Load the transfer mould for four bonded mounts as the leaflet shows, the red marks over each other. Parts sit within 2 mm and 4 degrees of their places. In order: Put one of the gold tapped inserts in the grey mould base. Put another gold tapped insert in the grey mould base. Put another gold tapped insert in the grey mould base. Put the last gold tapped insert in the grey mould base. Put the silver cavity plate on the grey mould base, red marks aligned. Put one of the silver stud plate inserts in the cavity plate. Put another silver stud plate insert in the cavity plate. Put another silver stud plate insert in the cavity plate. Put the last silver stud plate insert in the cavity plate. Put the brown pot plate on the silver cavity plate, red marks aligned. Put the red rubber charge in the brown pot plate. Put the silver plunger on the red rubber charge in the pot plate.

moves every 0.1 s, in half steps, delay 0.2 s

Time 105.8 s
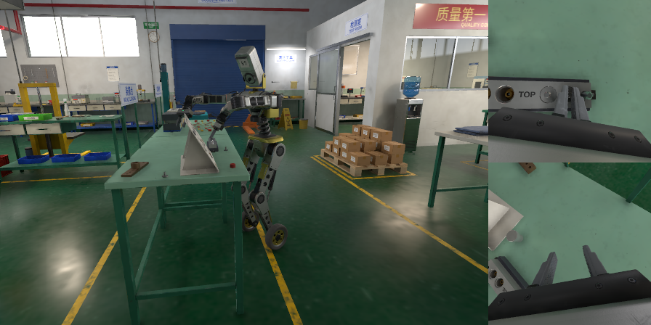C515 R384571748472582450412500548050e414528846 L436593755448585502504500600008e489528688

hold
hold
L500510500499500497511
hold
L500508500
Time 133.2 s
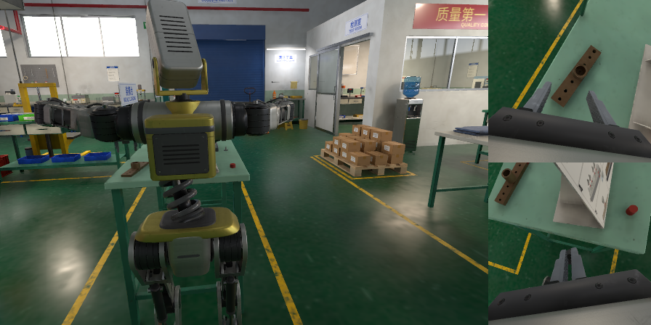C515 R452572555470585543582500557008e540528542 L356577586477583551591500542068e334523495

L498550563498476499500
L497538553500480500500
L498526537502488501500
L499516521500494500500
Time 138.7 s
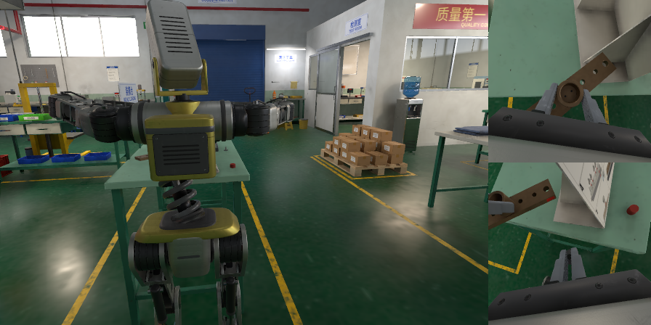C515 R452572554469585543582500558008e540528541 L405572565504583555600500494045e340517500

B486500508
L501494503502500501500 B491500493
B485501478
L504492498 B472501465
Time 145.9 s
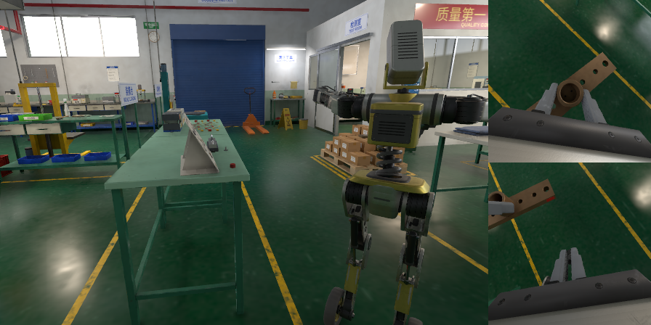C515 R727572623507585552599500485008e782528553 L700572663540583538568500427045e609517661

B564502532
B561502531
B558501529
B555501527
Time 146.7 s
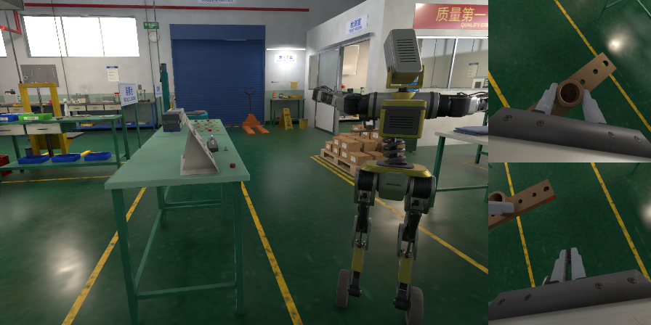C515 R738572679498585553600500504008e805528620 L705572714533583545580500441045e615517695

B535501517
R502498497 L500492496 B531500515
B526500513
B521500511
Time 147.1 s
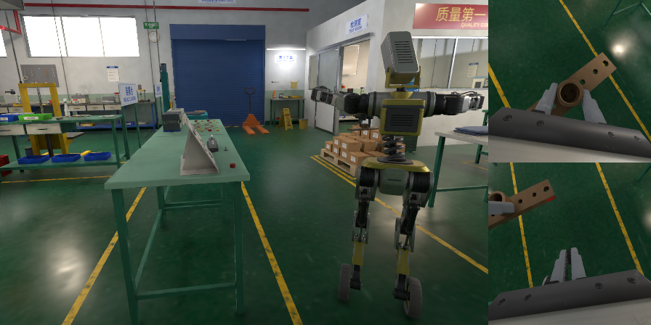C515 R740572698495585552600500510008e810528643 L704572730530583547584500446045e616517706

B517500509
B512500506
B507500503
hold
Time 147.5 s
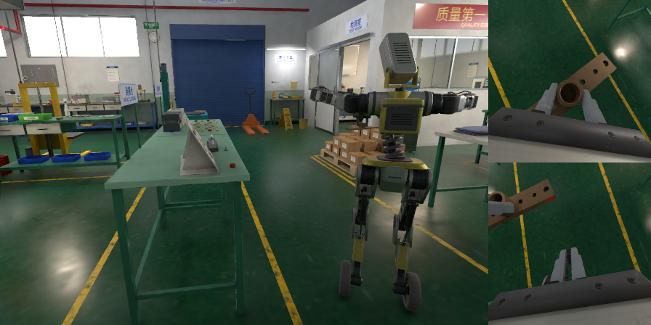C515 R740572708493585552599500513008e812528655 L703572739529583548586500448045e616517713

hold
hold
R498500499
hold
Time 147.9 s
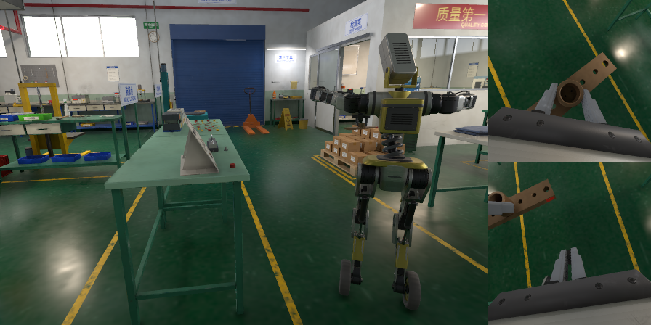C515 R740572710493585552599500513008e813528658 L703572741528583548586500449045e616517714

hold
hold
B501500502
B504500505
B508500510
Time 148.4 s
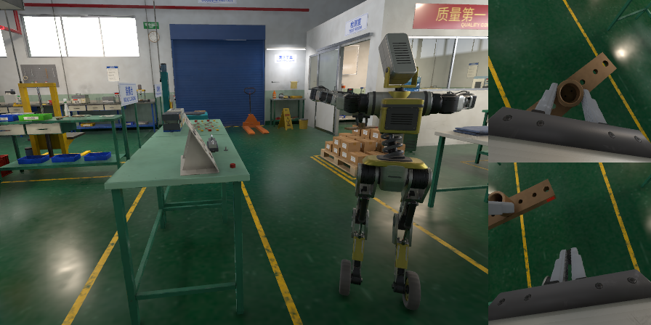C515 R740572710493585552599500513008e812528658 L703572741528583548586500449045e616517714

B512500516
B516500522
B519501527
L497494498 B523501531
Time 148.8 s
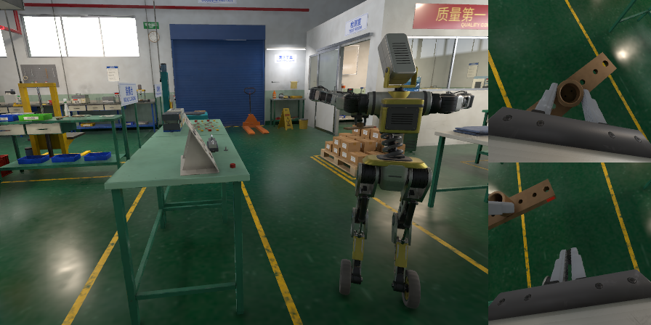C515 R739572714491585552599500516008e812528664 L701572744527583549587500451045e614517714

B527501536
B530501541
B533501545
R498498499 B536501550
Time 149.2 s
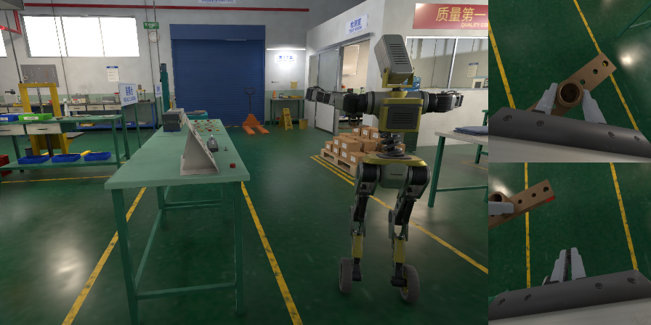C515 R732572726487585551597500525008e810528683 L692572753523583551591500459045e608517715

B540502554
B543503558
R498500499 B546503562
R498500499 B548503566
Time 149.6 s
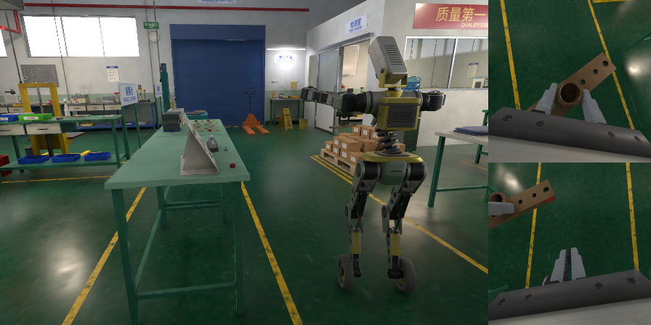C515 R720572744479585549592500539008e804528713 L676572765515583554596500473045e599517716

L499492497 B550503569
B552503572
B555504575
B557504578
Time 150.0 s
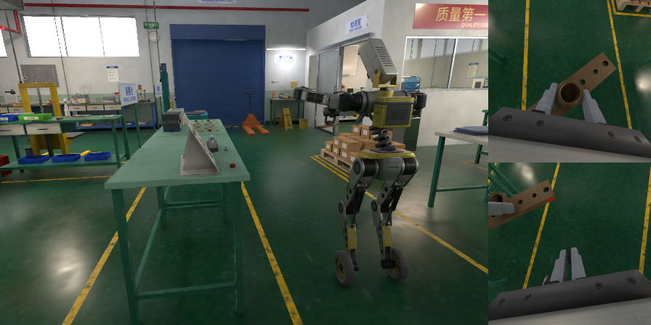C515 R700572766470585544583500556008e788528752 L653572778504583555600500492045e587517715

B559504580
B560504582
B562505584
B563505586
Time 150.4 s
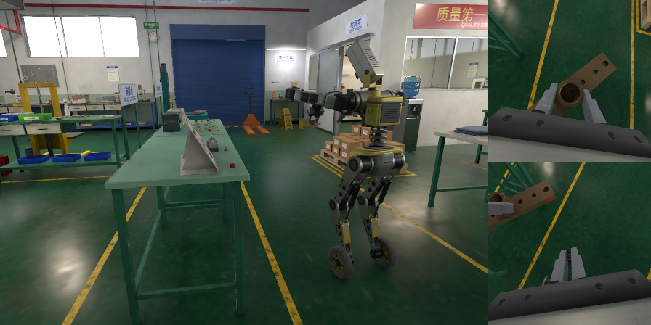C515 R672572787461585536568500573008e760528792 L623572787492583555599500515045e573517711

B564505587
B564505588
B564506588
B564506588
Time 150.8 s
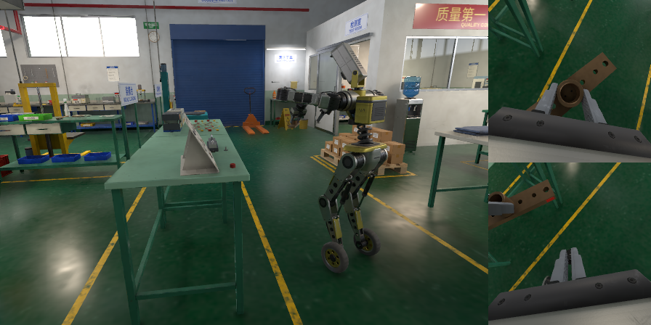C515 R635572801454585525548500588008e720528829 L588572789478583551592500539045e559517703

R499498497 B565505589
B565505589
L501492498 B564505588
B563505586
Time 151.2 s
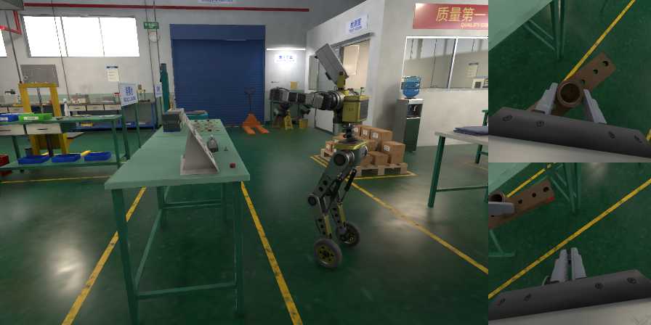C515 R596572805449585512523500597008e670528854 L553572782466583544579500562045e547517690

B563505585
B562505584
B560505582
B558504580
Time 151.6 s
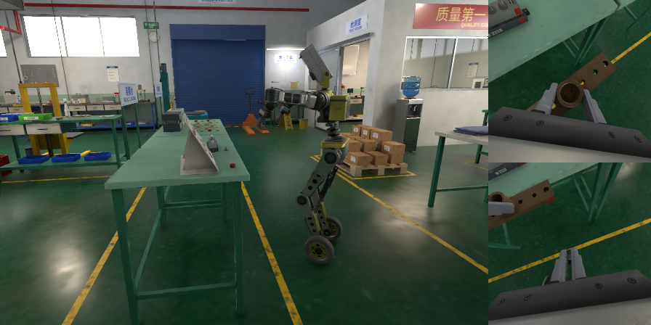C515 R556572799447585498497500600008e616528866 L521572766456583533560500580045e539517676

B556504578
B555504575
B553504572
B551503569
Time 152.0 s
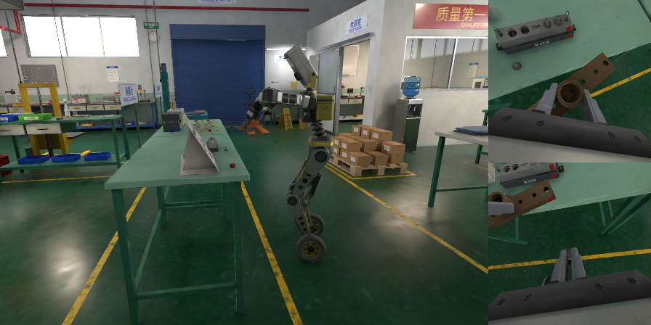C515 R523572785449585486474500596008e565528864 L497572745449583522540500592045e535517661

B548502566
B545502562
B542502558
B539502554
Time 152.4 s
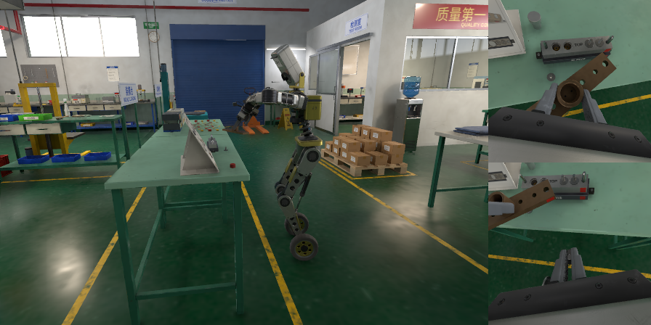C515 R497572767453585476454500589008e522528852 L480572722446583511520500598045e535517648

R502500501 L503492502 B536502549
B533502545
B530501540
R502498501 B527501536
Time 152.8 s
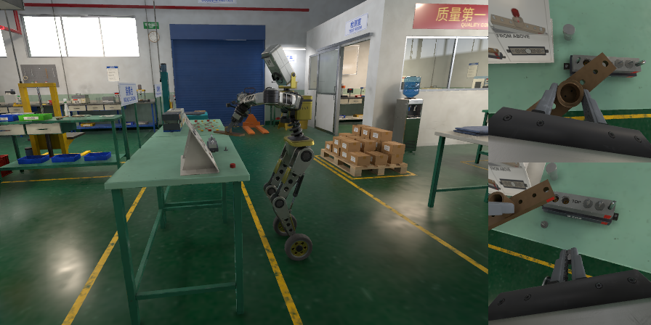C515 R480572749458585469441500580008e491528837 L470572702444583502504500600045e536517638

B523500531
L502492501 B519500526
R503498502 B515500521
R502498504 B511501516
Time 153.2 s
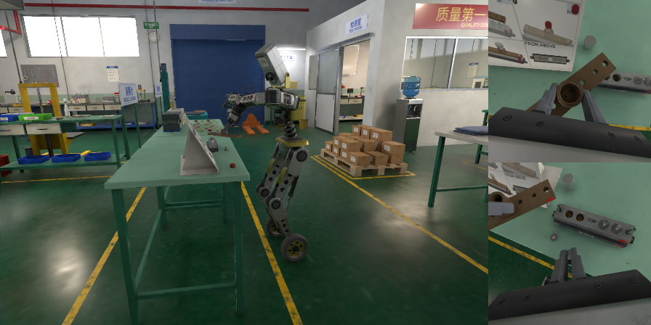C515 R470572735462585464432500574008e471528824 L465572687445583496493500600045e538517631

L502492504 B508500511
hold
hold
hold
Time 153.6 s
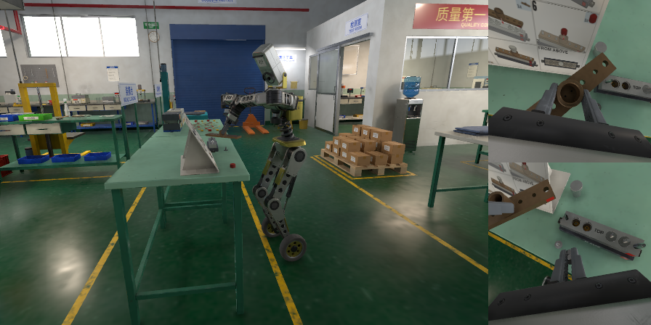C515 R466572729463585462429500570008e463528818 L464572681445583493488500599045e539517629

hold
hold
hold
hold
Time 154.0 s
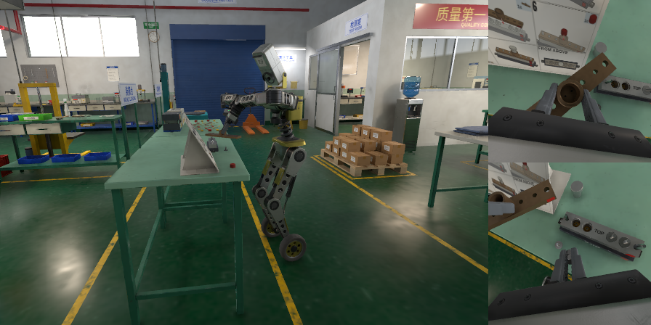C515 R466572729463585462428500570008e462528818 L464572681445583493488500599045e539517629

R479512499500502500500
R456526495500504500500
R434538491499506502500
R426542490499506502500
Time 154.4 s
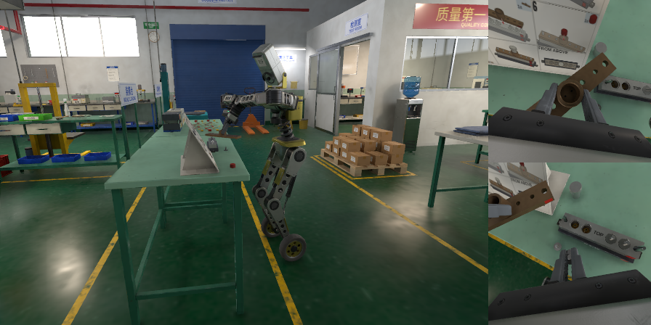C515 R463574729463585463429500571008e462529818 L464572681445583493488500599045e539517629

R424542492499506502500
R432540492499506502500
R451538495
R472534496
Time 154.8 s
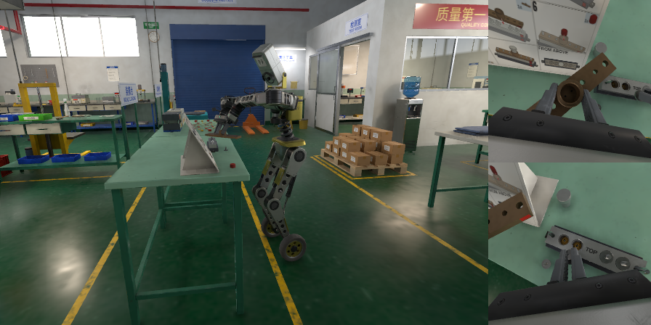C515 R447582727461585464432500574008e463534818 L464572681445583493488500599045e539517629

R487528499e500506493
R496518500
R500508500500502500500
hold
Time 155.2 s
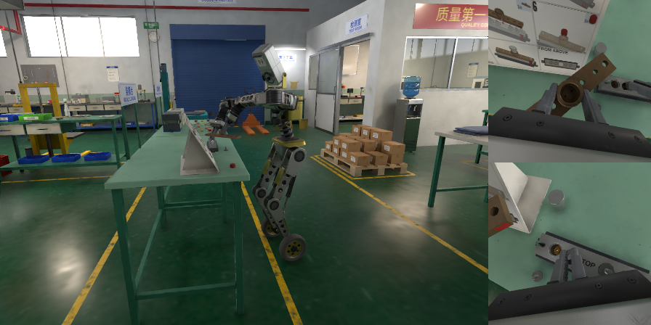C515 R441589726460585464433500574008e463537817 L464572681445583493488500599045e539517629

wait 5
R501498503
hold
R502498501
hold
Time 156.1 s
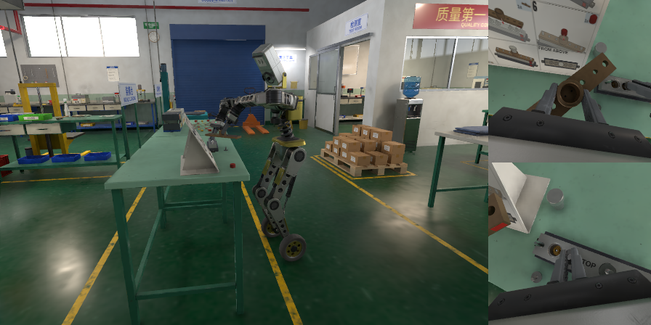C515 R441590726460585465434500575008e463537817 L464572681445583493488500599045e539517629

hold
R501504498
R501508498
R503514499
R503516499
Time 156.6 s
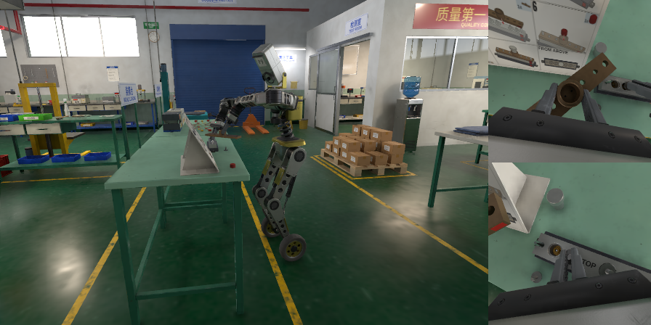C515 R441591725460585465434500575008e463538817 L464572681445583493488500599045e539517629

R502520501
R502522501
R502522501
hold
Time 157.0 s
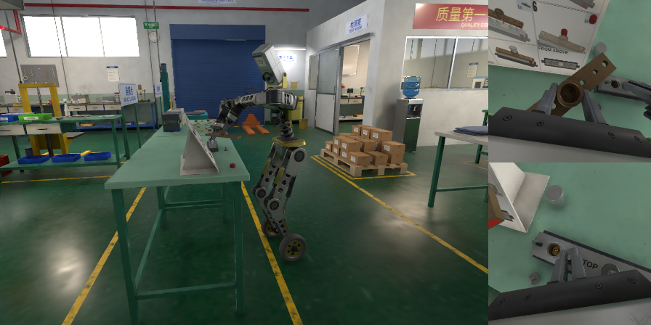C515 R441593725459584464434500575008e463539817 L464572681445583493488500599045e539517629

R502516501
R502510501 L500494500
R502508501
hold
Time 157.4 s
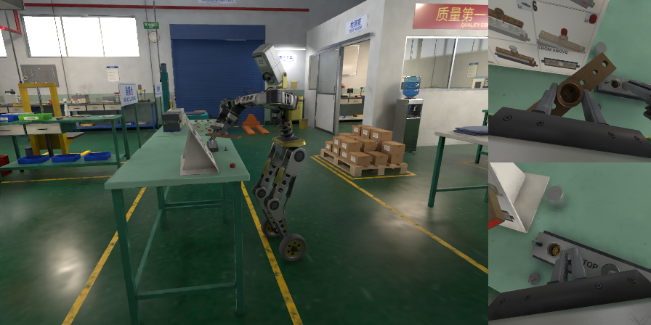C515 R441593725459584464434500575008e463540817 L464572681445583493488500599045e539517629

hold
R502508501501500498511
hold
hold
hold
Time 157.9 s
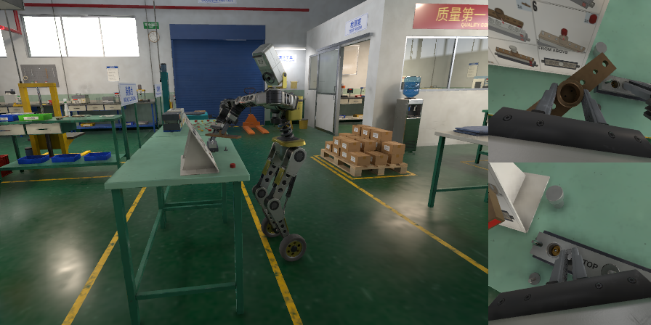C515 R442594725460584464434500575019e463540817 L464572681445583493488500599045e539517629

R500488500
R500464500
R512454503500500500515
R537468509
R559494508499500502500
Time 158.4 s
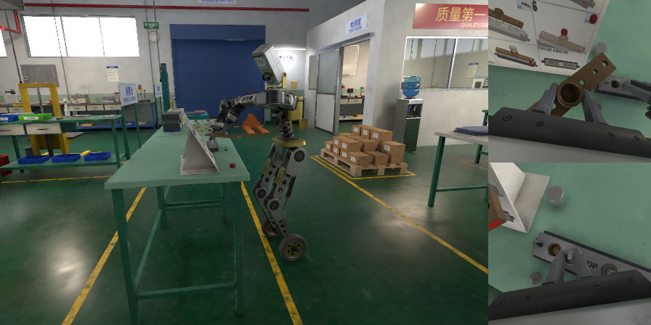C515 R441591725460584464434500575019e463538817 L464572681445583493488500599045e539517629

R577514502e500510493
R580528483499502502500e496520466
R569534456499502502500e492528438
R551532440499502502500e494530425
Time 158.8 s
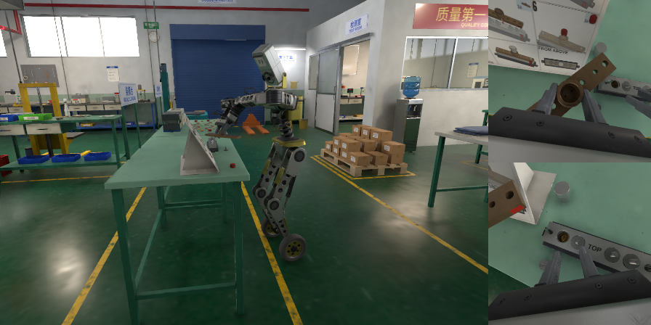C515 R453588726459584464434500575034e463538817 L464572681445583493488500599045e539517629

R535526439499500502500e499524428
R523516453
R514510471497500501500
R507506485
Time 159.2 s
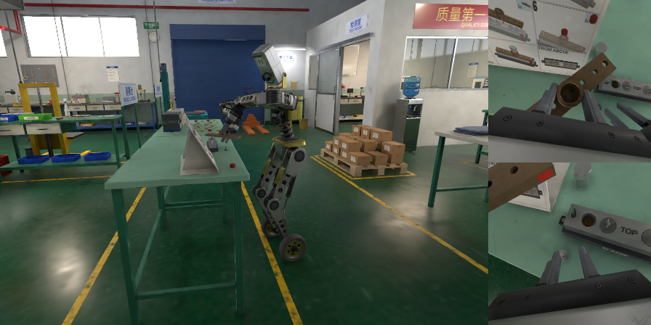C515 R464595715458583464435500576034e462544803 L464572681445583493487500599045e539517629

hold
hold
hold
hold
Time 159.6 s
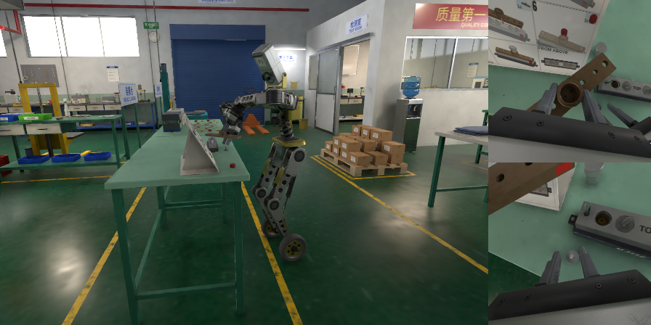C515 R466596711458583463435500576034e462545798 L464572681445583493488500599045e539517629

R500498500
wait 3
R499512502501500503500
R497526501
R500532500499502502500
R502528501
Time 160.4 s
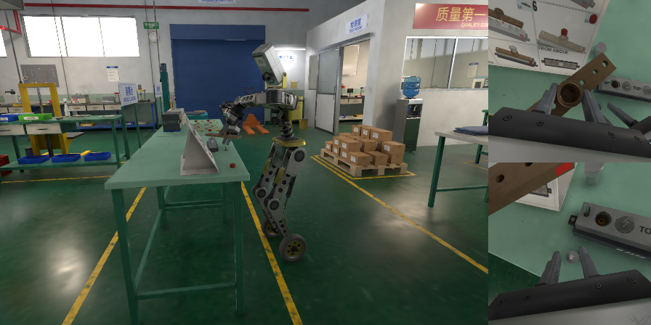C515 R465597711457582463435500576034e462546798 L464572681445583493488500599045e539517629

R502520501
R502514501
R500506500
hold
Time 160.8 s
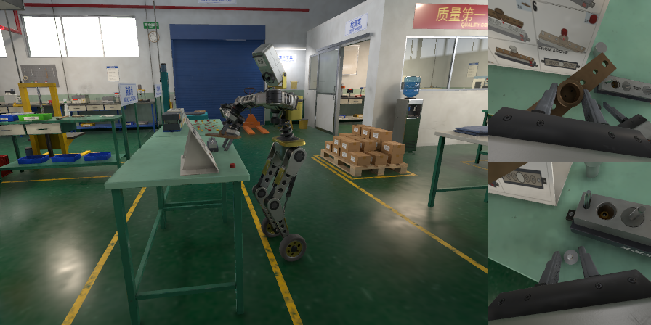C515 R465603711456582463435500576034e463549798 L464572681445583493488500599045e539517629

hold
R502500501500500500466
hold
hold
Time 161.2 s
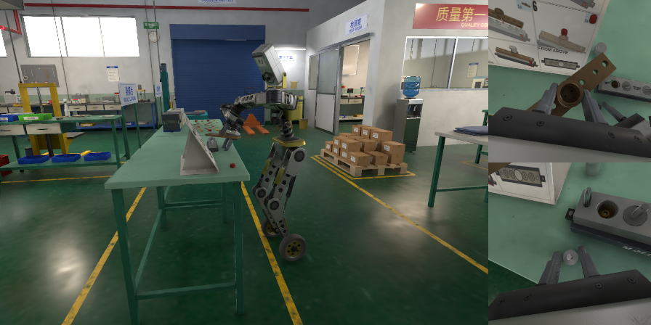C515 R465604711456582463435500576034e463550798 L464572681445583493488500599045e539517629

hold
R500498500
R500492500
R500482500
R496458502
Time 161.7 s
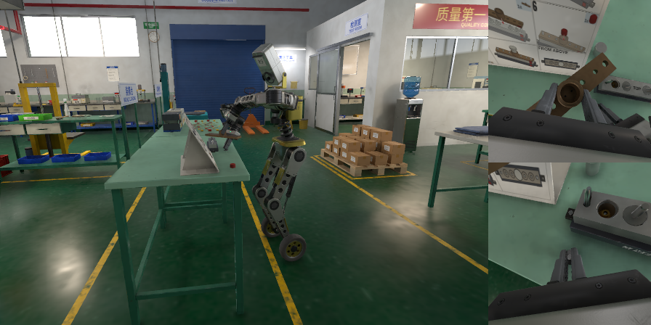C515 R465604711456582463435500576008e463550798 L464572681445583493488500599045e539517629

R488434504e488458507
R468420508
R449422512
R433434516500502500500
